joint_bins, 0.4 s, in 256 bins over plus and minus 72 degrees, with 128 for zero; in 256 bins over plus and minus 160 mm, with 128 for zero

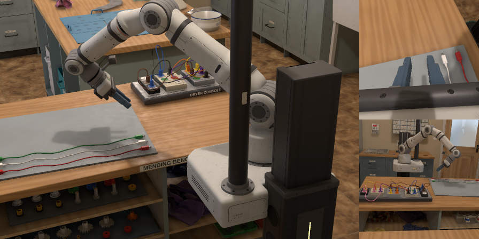R joints -43 50 76 -23 91 -27, 504 296 138, -14 -68 -72, -98 21 0, 26. Torso joints 544. Base. Camera -1238 728 937, 85 -30 -44, -35 -94 -2

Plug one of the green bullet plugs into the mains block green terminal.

117 145 120 118 135 130 61 128 128 128 128
